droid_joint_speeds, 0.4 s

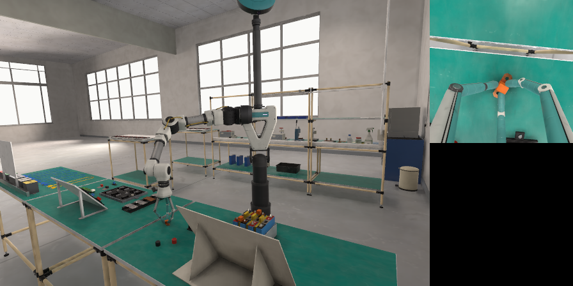R joints 80 76 -122 76 -82 49 52, 409 -556 18, 0 0 -100, -58 81 0, 18, tips 0 -14 199, 14 8 199, -14 8 199. Torso joints 541. Base. Camera 1608 -115 622, -98 -12 -14, -12 99 -4

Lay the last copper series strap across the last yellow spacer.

[0.07, 0.05, 0.02, 0.08, -0.07, 0.09, 0.05, 0.99, 0.000, 0.005, 0.001, -0.004, -0.001, 0.000, 0.004, -0.003, 0.000, 0.000, 0.000, 0.000, 0.000]
